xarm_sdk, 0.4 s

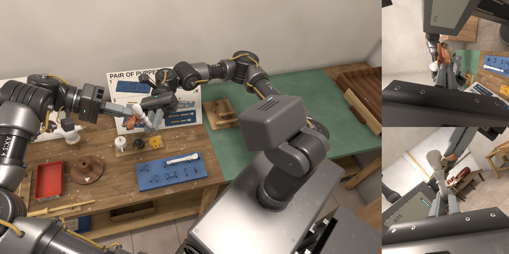R 414 21 450, -56 82 8, 72 54 -43, 14. L 458 58 506, -67 -65 -35, 33 16 -93, 2. Base. Camera 49 292 1047, 38 -47 -80, -73 -68 5
right.set_servo_cartesian([413.5, 21.0, 450.2, -79.2, -63.7, 24.8])
right.set_gripper_position(106)
left.set_servo_cartesian([457.8, 57.7, 505.7, -110.6, 6.0, 131.8])
left.set_gripper_position(12)
base.move(0.0, 0.0, 0.0)

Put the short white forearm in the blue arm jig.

right.set_servo_cartesian([414.4, 21.6, 449.9, -79.8, -63.2, 25.2])
right.set_gripper_position(0)
left.set_servo_cartesian([457.3, 57.2, 503.7, -110.3, 6.0, 131.8])
left.set_gripper_position(0)
